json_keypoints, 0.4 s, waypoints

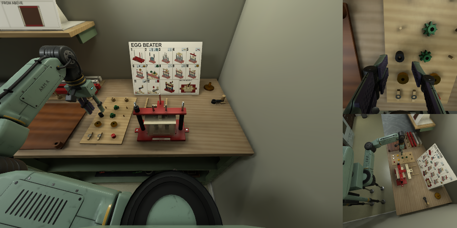R 631 373 71, 0 0 -100, 1 -100 0, 44. Base. Head 0 48. Camera 235 0 474, 67 0 -74, 0 -100 0
{"arm": {"points": [631.7, 372.9, 190.8, 630.9, 404.7, 70.8, 631.5, 340.7, 70.9]}, "base": [0.0, 0.0, 0.000], "head": [-0.001, 0.839]}

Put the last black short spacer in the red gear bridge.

{"arm": {"points": [631.4, 372.9, 149.8, 630.6, 405.0, 29.9, 631.2, 341.0, 29.8]}, "base": [-0.1, 0.0, 0.000], "head": [0.000, 0.839]}
